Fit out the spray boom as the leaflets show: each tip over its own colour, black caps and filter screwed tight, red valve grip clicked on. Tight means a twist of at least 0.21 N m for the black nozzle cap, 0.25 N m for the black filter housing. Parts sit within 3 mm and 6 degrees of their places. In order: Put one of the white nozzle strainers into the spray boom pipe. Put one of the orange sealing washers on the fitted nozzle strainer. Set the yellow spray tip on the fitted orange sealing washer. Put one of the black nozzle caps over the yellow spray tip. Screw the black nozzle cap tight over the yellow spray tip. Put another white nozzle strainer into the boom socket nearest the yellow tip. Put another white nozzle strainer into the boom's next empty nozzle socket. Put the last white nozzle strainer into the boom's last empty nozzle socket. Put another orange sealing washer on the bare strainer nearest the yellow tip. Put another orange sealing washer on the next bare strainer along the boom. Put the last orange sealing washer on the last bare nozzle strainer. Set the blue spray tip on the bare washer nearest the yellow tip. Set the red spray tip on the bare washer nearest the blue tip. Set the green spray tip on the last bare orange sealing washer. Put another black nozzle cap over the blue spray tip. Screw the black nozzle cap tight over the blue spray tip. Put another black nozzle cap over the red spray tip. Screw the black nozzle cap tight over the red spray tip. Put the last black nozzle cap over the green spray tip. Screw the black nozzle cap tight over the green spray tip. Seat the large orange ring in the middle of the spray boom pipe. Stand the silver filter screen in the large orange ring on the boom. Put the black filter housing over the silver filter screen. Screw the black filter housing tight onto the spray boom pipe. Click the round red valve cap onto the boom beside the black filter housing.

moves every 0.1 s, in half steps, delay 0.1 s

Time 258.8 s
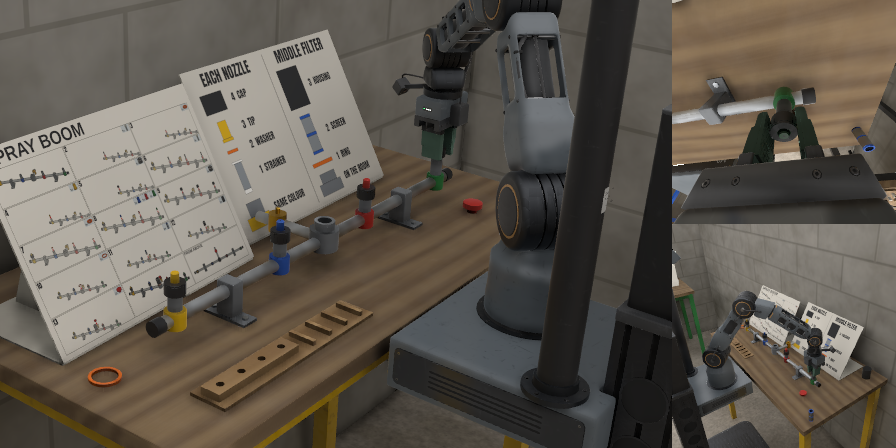C524 R561679730500600500559500581029e578590657

R498508501500544500500
R498504501500584500500
R498504501502604499500
R498504501502606499500
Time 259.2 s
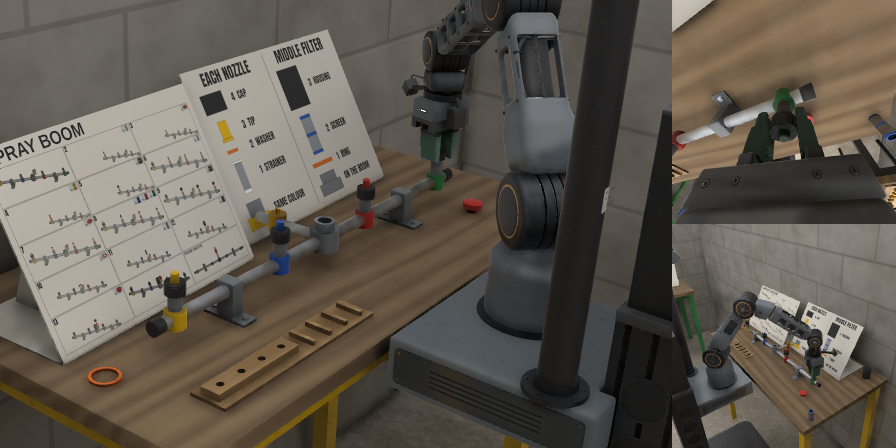C524 R561680730500600500581500558029e578591658

R498504501502606499500
R498504501502608499500
R501504502502608499500
R501504502500608497500
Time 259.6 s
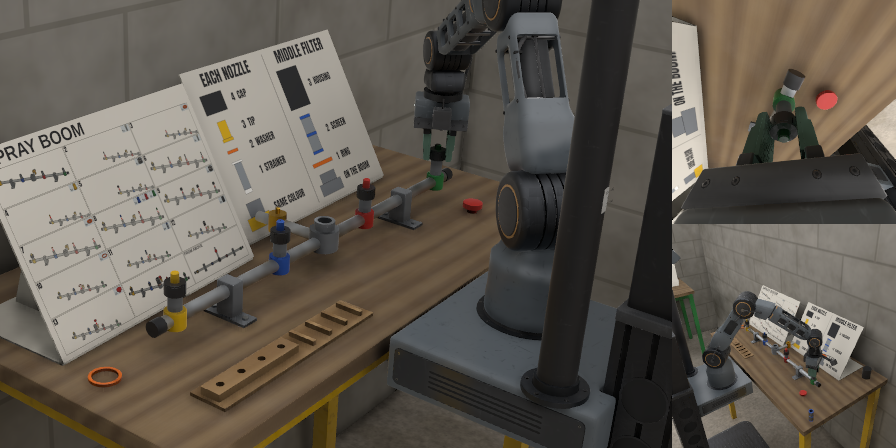C524 R561680730499600500599501483029e578591658

R501504502500608497500
R500504500500608497500
R500504500500608497500
R502504499500608497500
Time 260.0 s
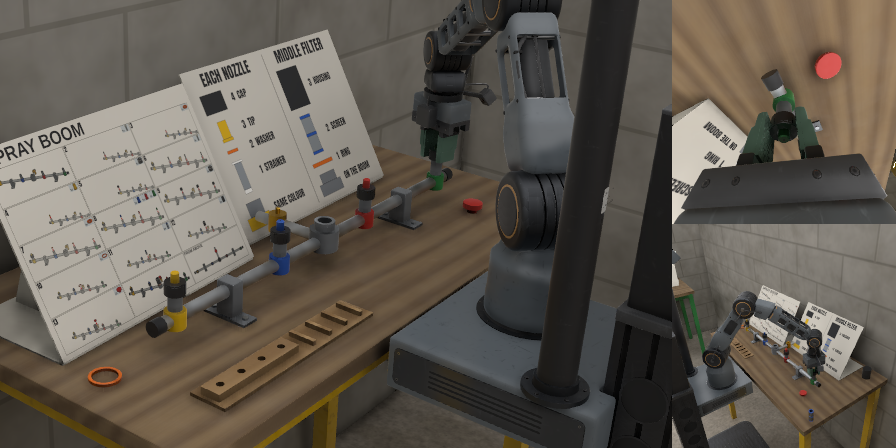C524 R561680730499600500557501418029e578590657

R502504499500608497500
R502504499499610498500
R502504499499610498500
R500504497499608498500
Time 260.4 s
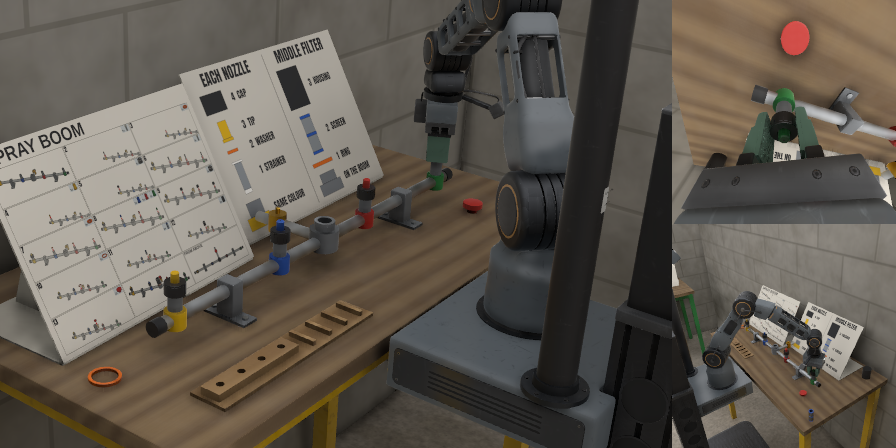C524 R561680730499600501480500402029e578590657

R500504497499608498500
R500504497499600498500
R500504497499564498500
R500504497499524498500
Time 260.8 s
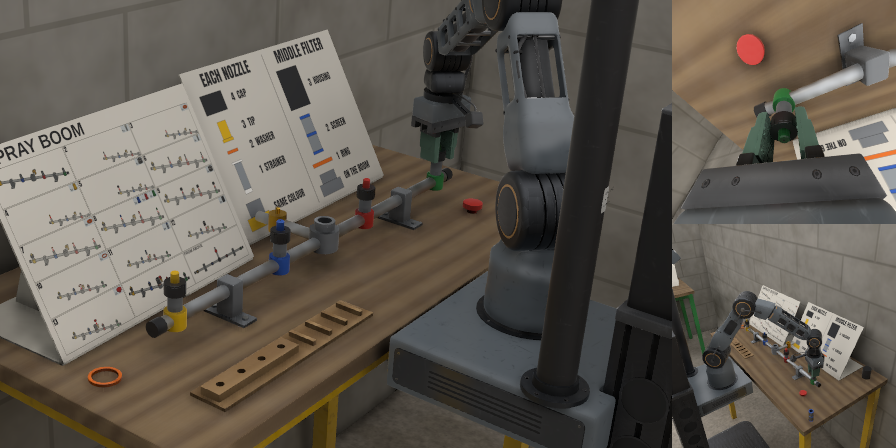C524 R561680730499600501417500444029e578590657

hold
hold
R500504497499500498510
R500504497499500498508
hold
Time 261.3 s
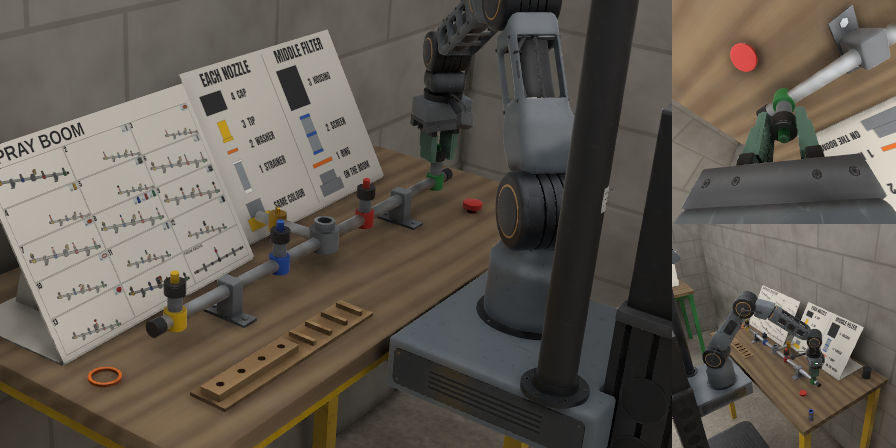C524 R561680730499600501412500453029e578590657

hold
R502502499499492498500
R502500499498452501500
R500500500498408501500
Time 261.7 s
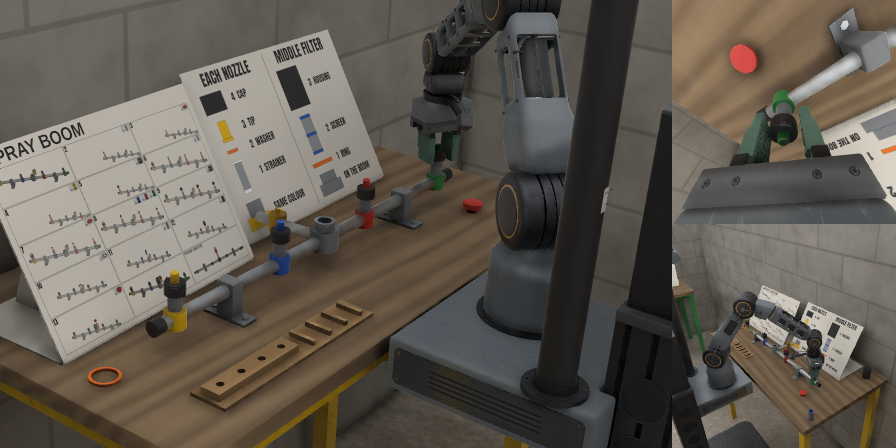C524 R561681730500600500413500451037e578591658

R501500502500388500500
R500500500500382500500
R500500500498382501500
R500498500498380501500
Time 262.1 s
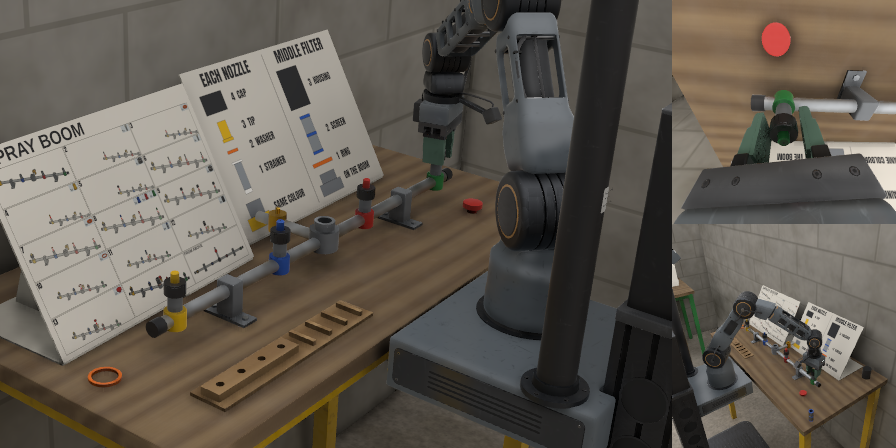C524 R561681730500600500471500404037e578591658

R500500503498382501500
R498500501500382500500
R500500500500382500500
R500500500498382501500
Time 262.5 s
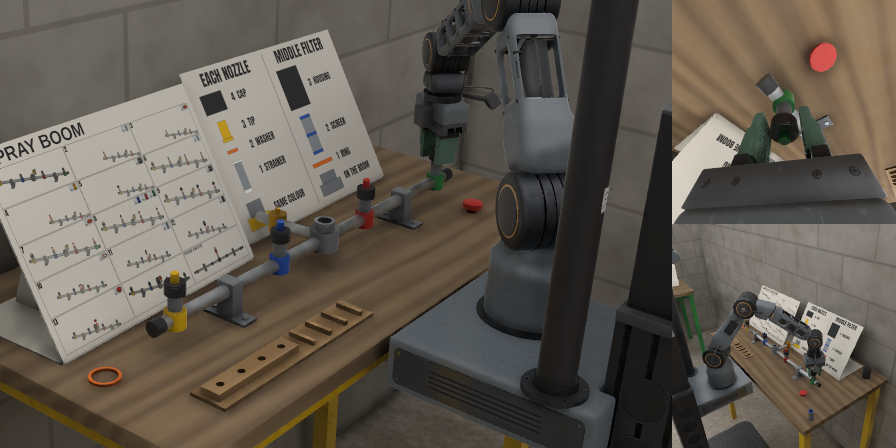C524 R561681730500600500557500418037e578591658

R500500500498380501500
R500500500498382501500
R500498500498382501500
R500500500498382501500
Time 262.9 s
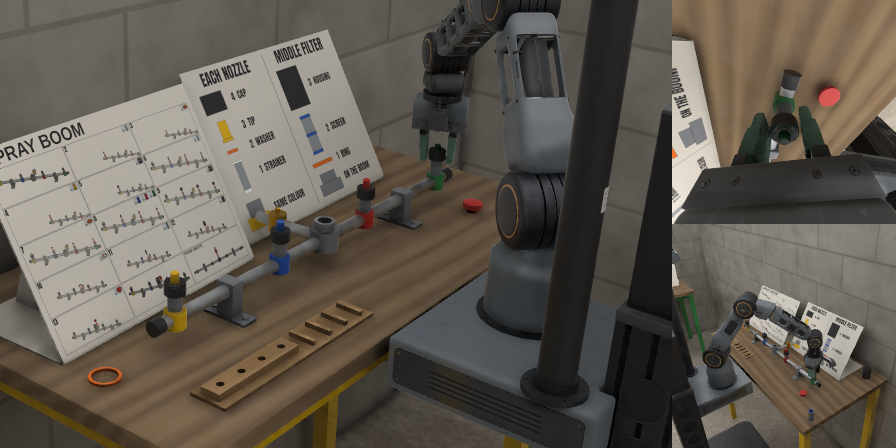C524 R561681730500600500600500492037e578591658

R498500501501380502500
R499500498501380502500
R499500498500382500500
R500500500498382501500
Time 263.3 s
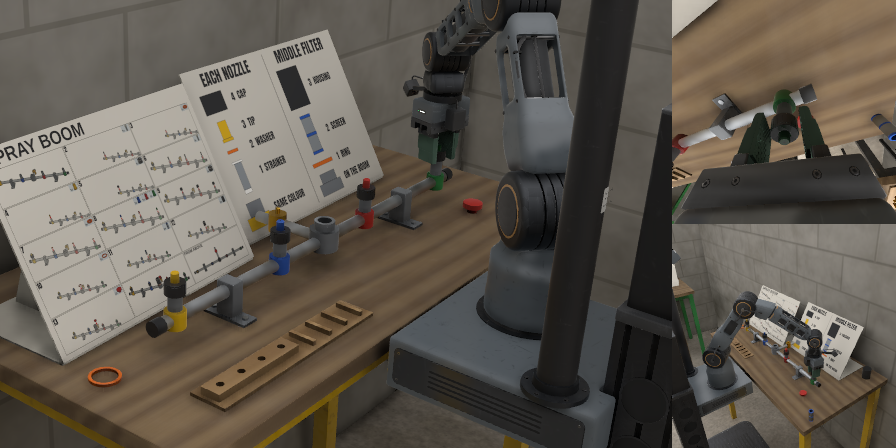C524 R561681730500600500569500572037e578591658

R500500500498382501500
R502500499500380500500
R499500498500382500500
R499498498500382500500
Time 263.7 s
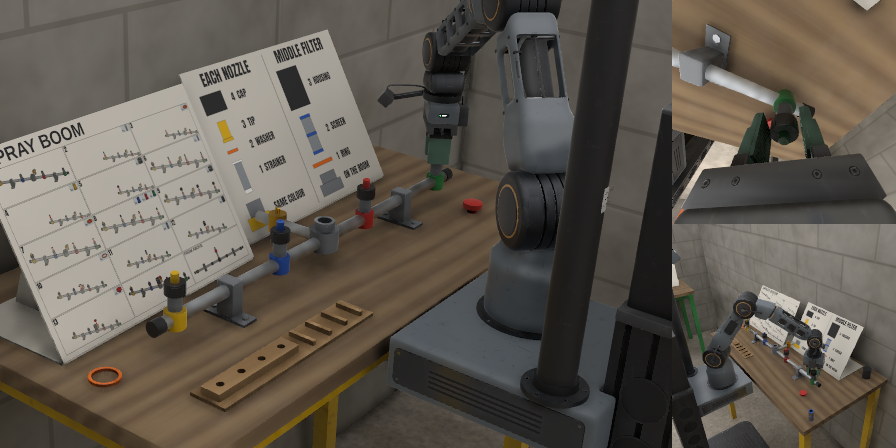C524 R561681730500600500488500599037e578591658

R500500500498382501500
R502500499498380501500
R503500500500380500500
R500498500501392502500
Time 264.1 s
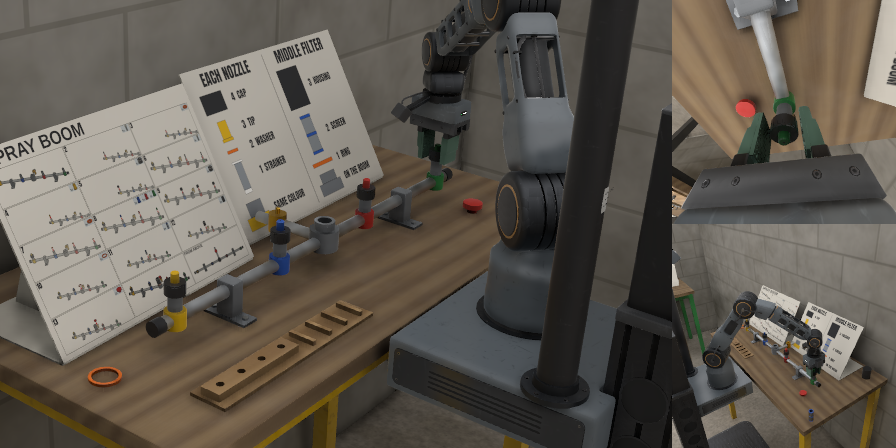C524 R561681730500600499415500553037e578591658

R500500500498432501500
R500500500500474500500
hold
R500500500500500500500
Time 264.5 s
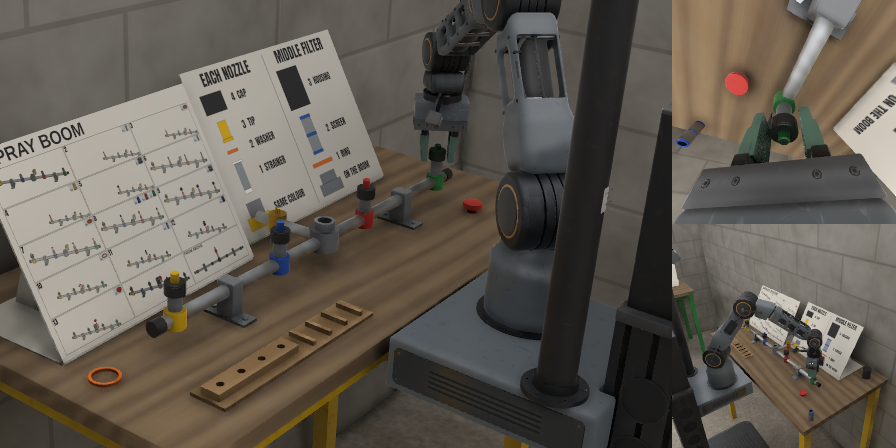C524 R561681730500600500400500503037e578591658

R500500500
R500500500500500500463
hold
hold
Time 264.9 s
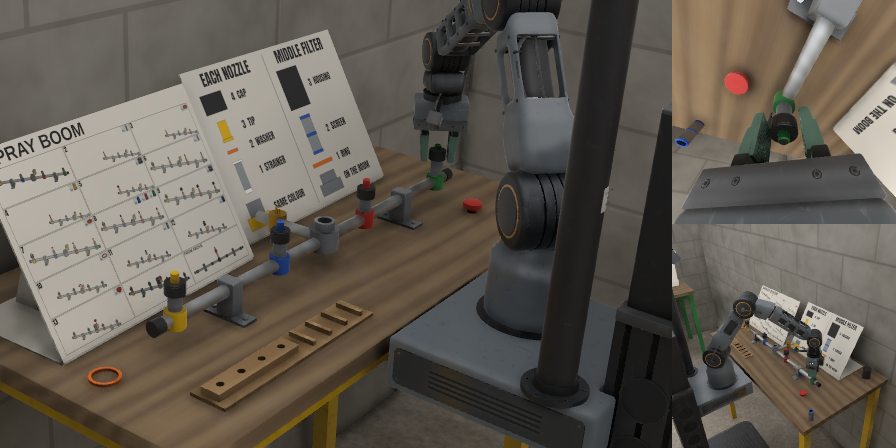C524 R561681730500600500400500503037e578590657

hold
hold
hold
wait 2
R500500500500550500500
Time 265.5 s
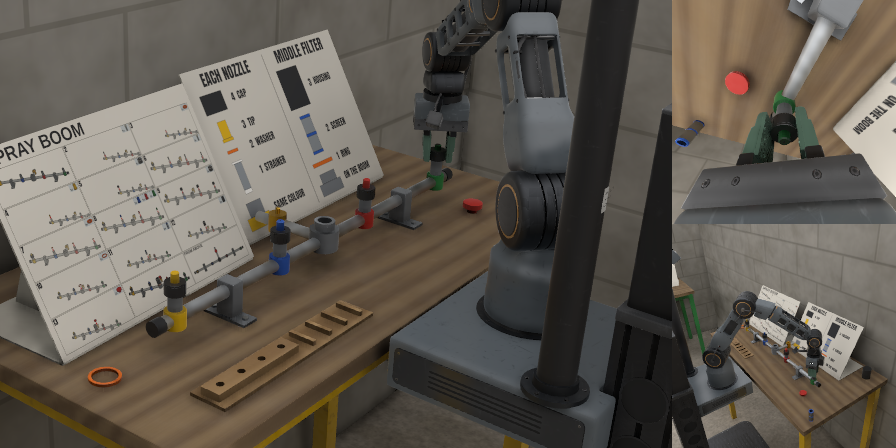C524 R561681730500600500400500503029e578590657

R498500501500600500500
R498500501500616500500
R498500501502616499500
R500500500502620499500
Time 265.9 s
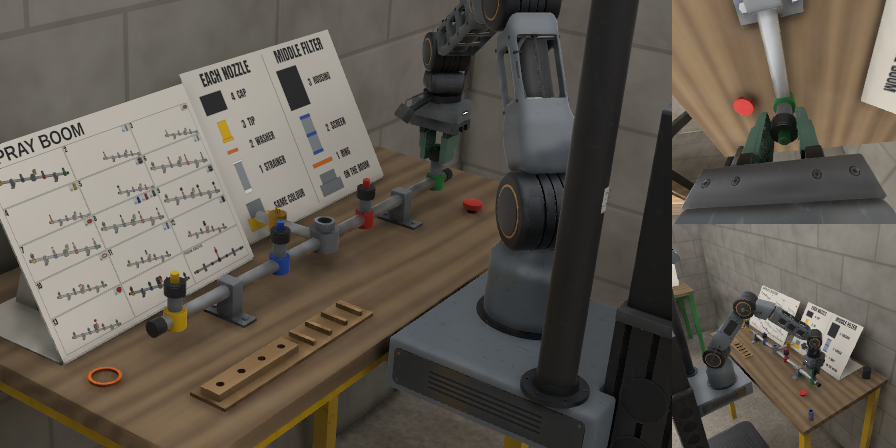C524 R561681730500600500425500566029e578591658

R500500500502618499500
R500500500500616497500
R500500500500616497500
R500500500500618497500
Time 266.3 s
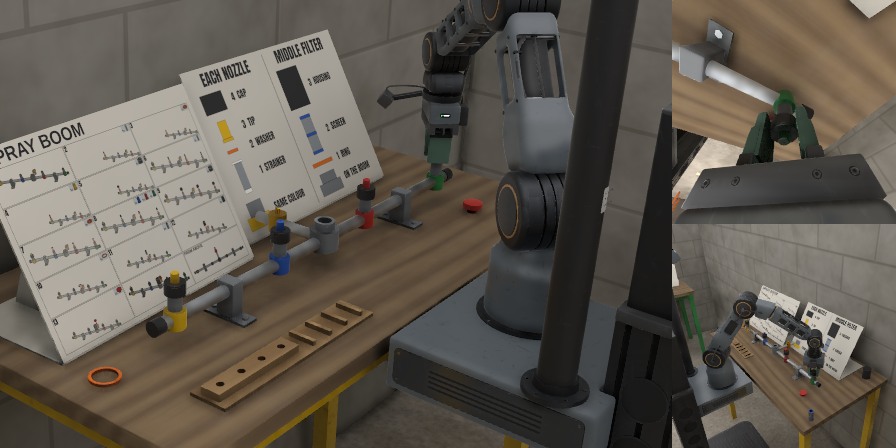C524 R561681730500600500503500600029e578591658

R502500499502620499500
R502500499502618499500
R502500499500618497500
R502500499500616497500
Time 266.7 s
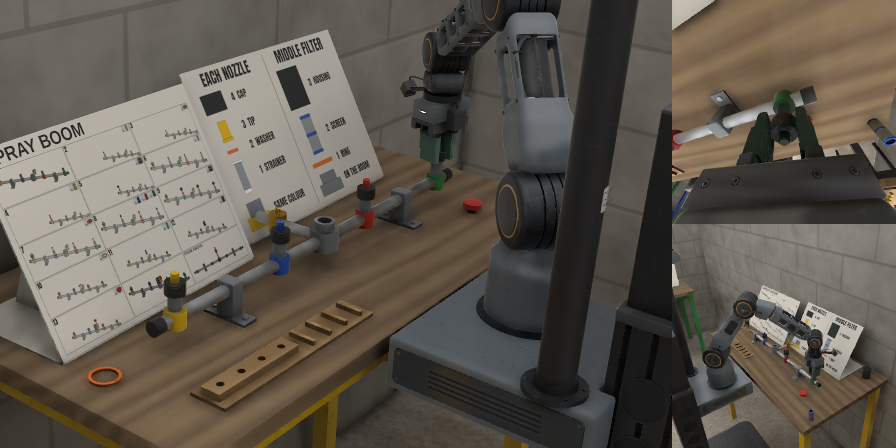C524 R561681730499600500580500560029e578591658

R502500499500618497500
R500500497500618497500
R500500497500618497500
R500500497500618497500
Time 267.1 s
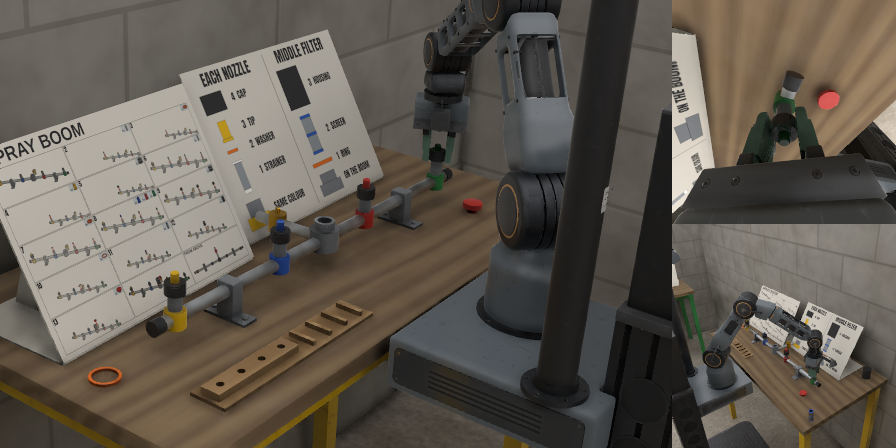C524 R561681730499600500597501476029e578591658

R500500497500618497500
R500500497499618498500
R500500497499618498500
R499500498499618498500
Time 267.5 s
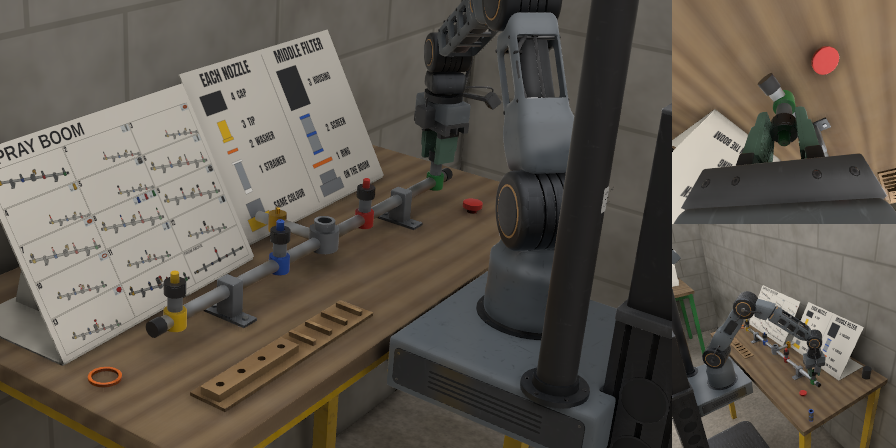C524 R562681730499600501543501410029e578591658

R499500498499618498500
R499500498499618498500
R499500498499618498500
R499498498499620498500
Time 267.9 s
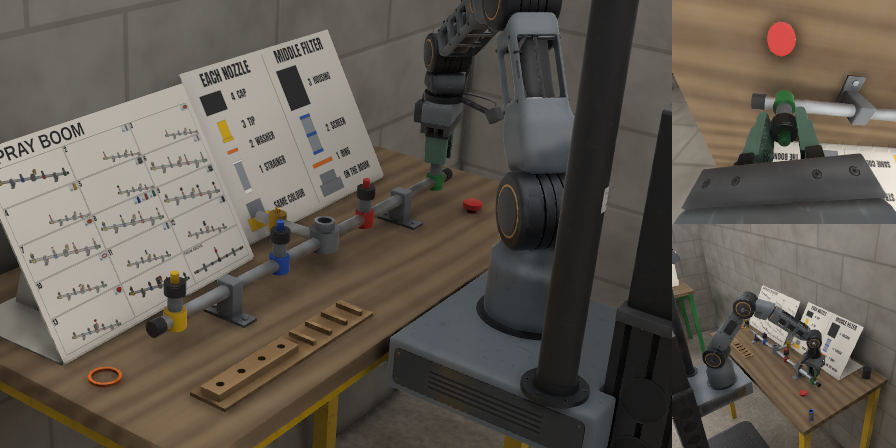C524 R562681730500600501457500410029e578590658

R499498498499610498500
R497498500499568498500
R497498500500526500500
hold
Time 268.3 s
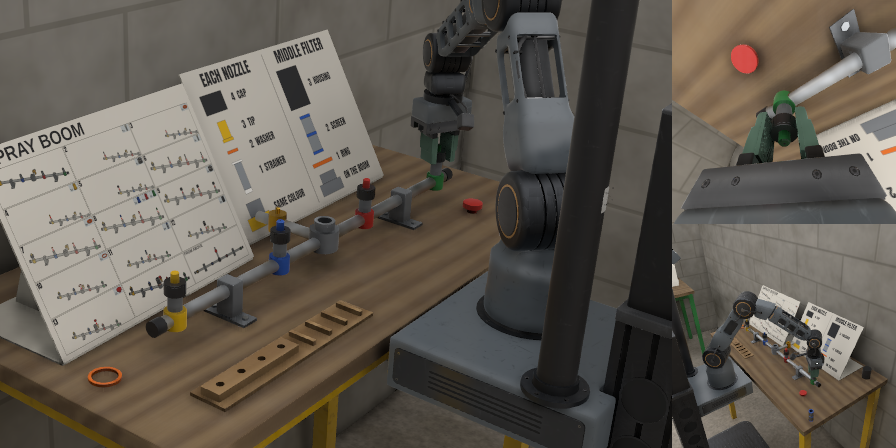C524 R561681730500600500412500453029e578591658

hold
R500498500500500500510
R500498500500498500508
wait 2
R500500500500492500500
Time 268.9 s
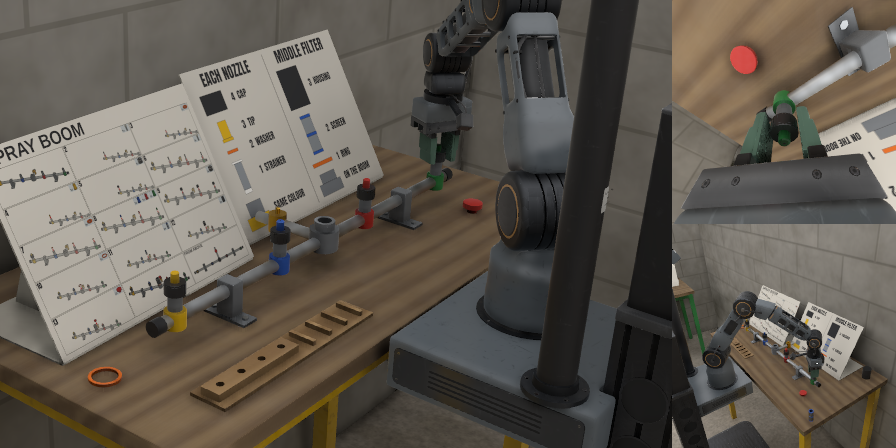C524 R561681730500600500412500453037e578590658

R500500500500452500500
R500500500500408500500
R500500500498386501500
R500500500498382501500
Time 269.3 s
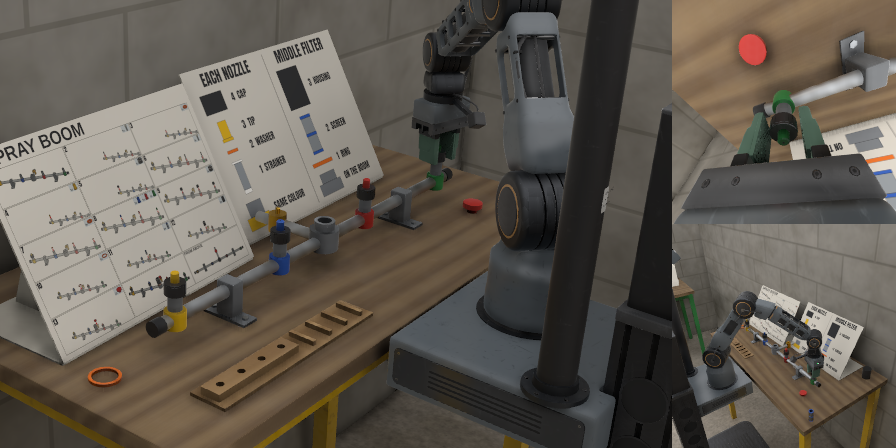C524 R561681730500600500433500425037e578590657

R501500502500382500500
R500500500500382500500
R498500501498382501500
R498500501498382501500
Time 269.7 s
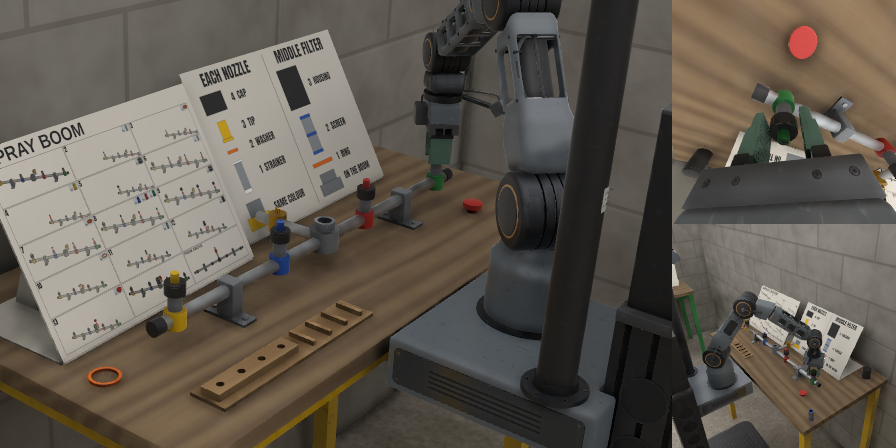C524 R561681730500600500516500401037e578591658

R500500500500382500500
R500500500500382500500
R500500500498382501500
R500500500498382501500
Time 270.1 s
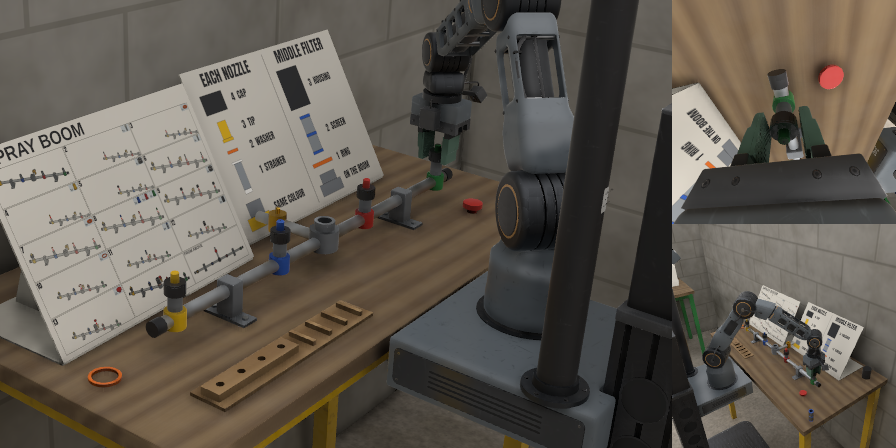C524 R561681730500600500587500450037e578591658

R500500500498380501500
R500500500500382500500
R500500500500382500500
R499500498498382501500
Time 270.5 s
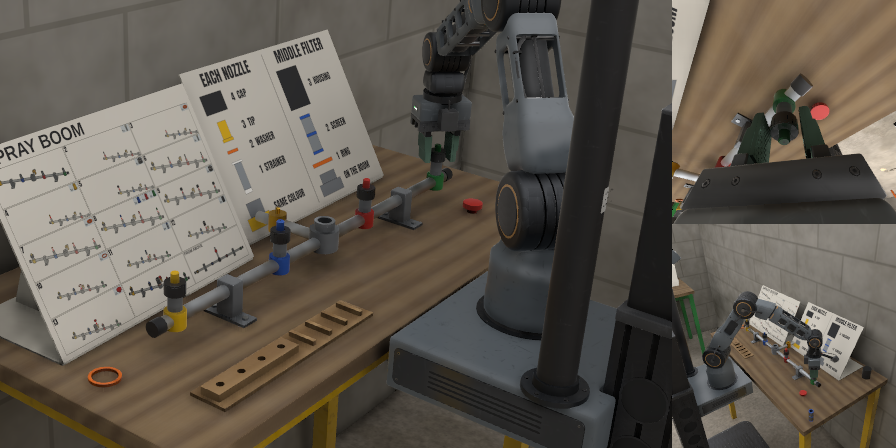C524 R561681730500600500594500535037e578591658

R499500498498382501500
R500500500498382501500
R500500500500384500500
R500500500501382502500
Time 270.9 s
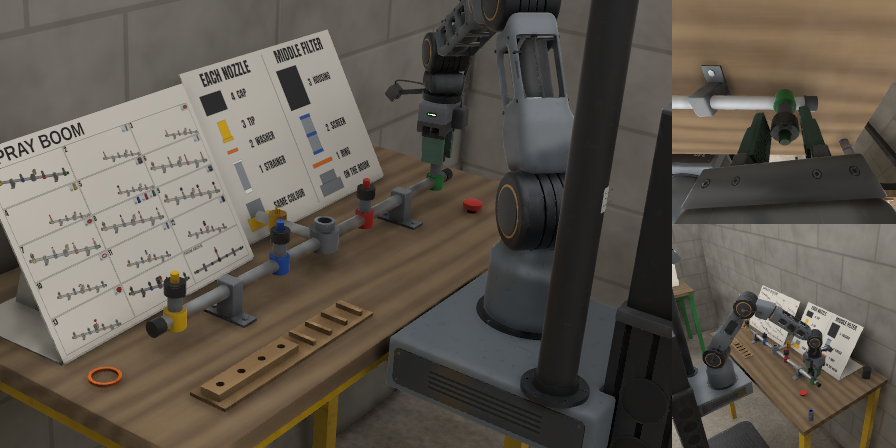C524 R561681730500600500532500595037e578591658

R499500498498382501500
R502500499498382501500
R500500500500384500500
R500500500501382502500
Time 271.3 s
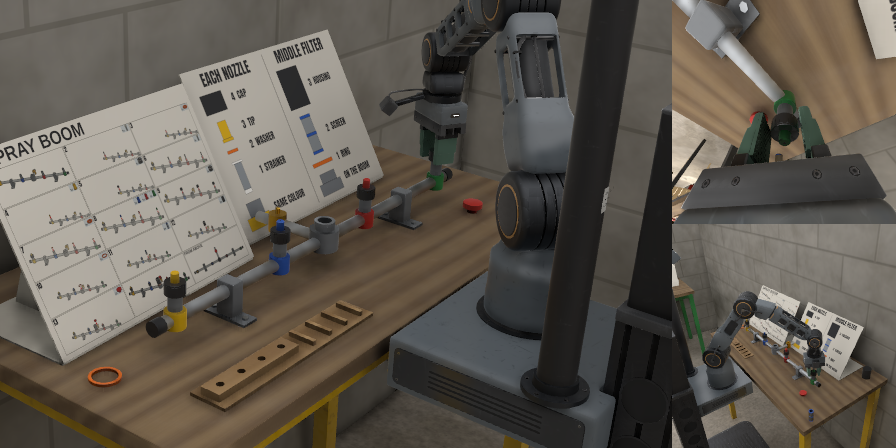C524 R561681730500600500447500585037e578591658

R500500500498382501500
R502500499498392501500
R500500500500430500500
hold
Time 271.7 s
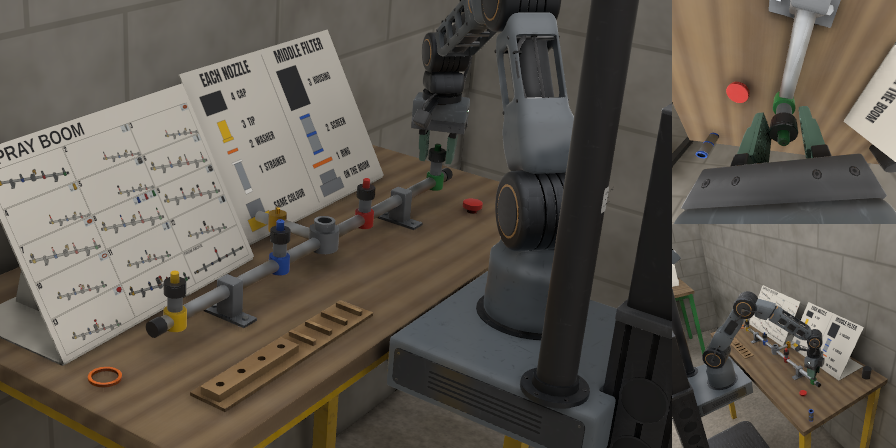C524 R561681730500600500401500514037e578591658

R500500500500496500500
hold
hold
R500500500500500500463
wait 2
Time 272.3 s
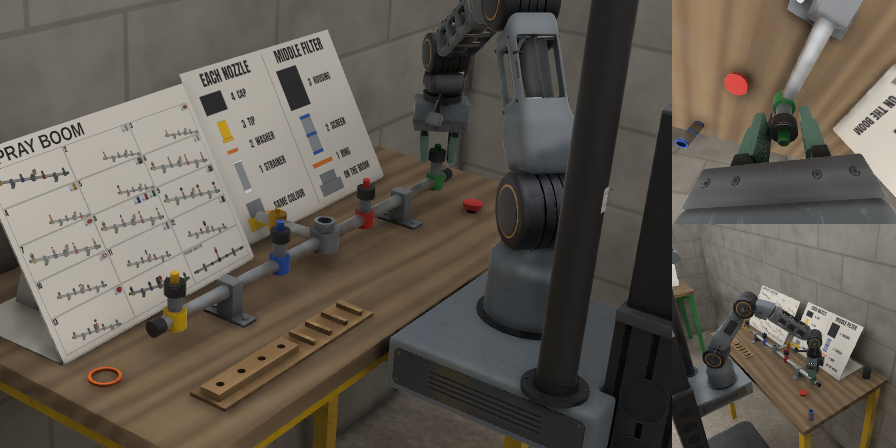C524 R561681730500600500400500503037e578591658

hold
hold
hold
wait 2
R500500500500550500500
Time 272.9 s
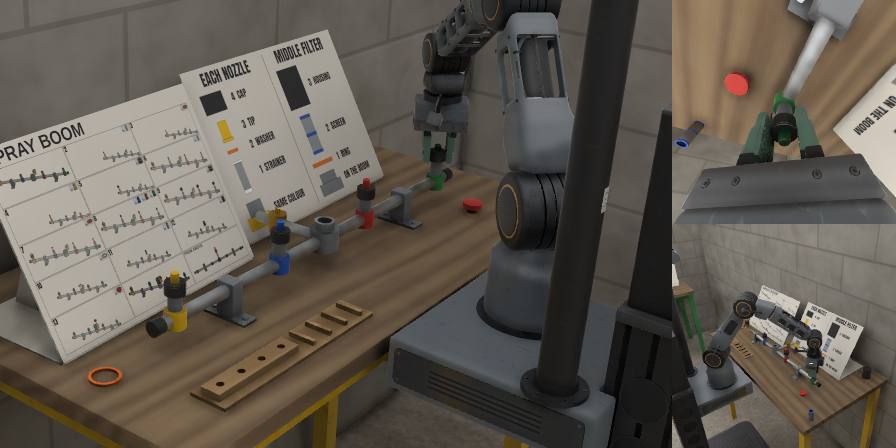C524 R561681730500600500400500503029e578591658

R498500501500600500500
R498500501502618499500
R498500501502618499500
R500500500502616499500
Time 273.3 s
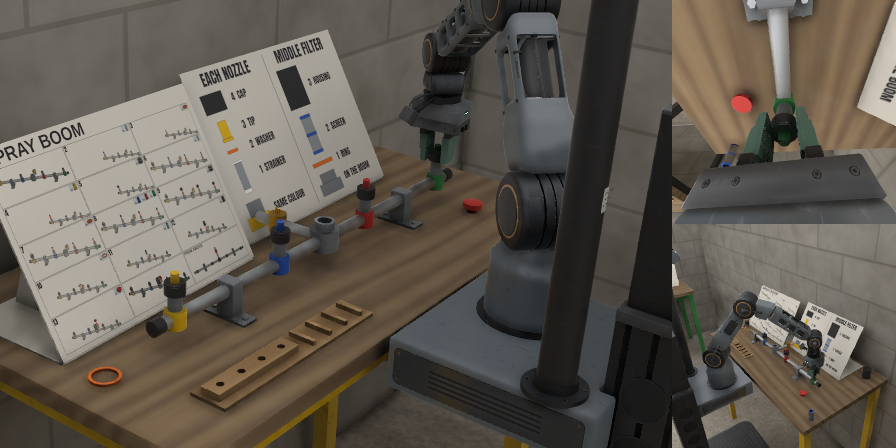C524 R561681730500600500419500558029e578591658

R500500500500618497500
R500500500500618497500
R500500500500618497500
R502500499499618498500
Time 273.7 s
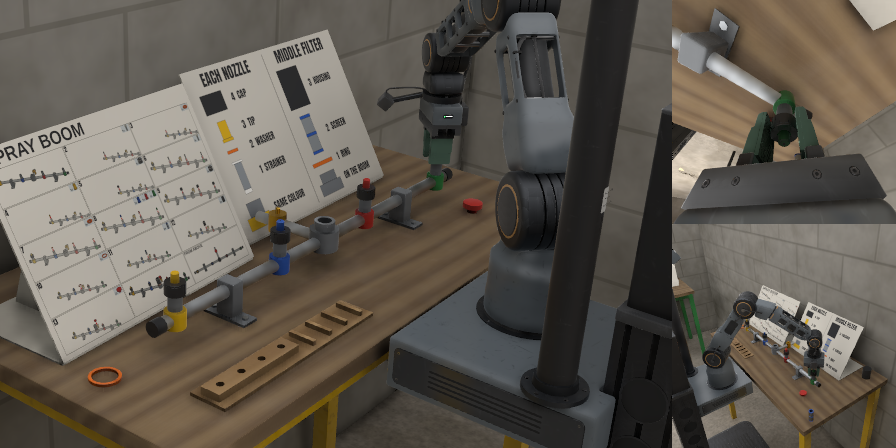C524 R561681730500600500493500600029e578591658

R502500499502620499500
R502500499500618497500
R502500499499618498500
R502500499500618497500
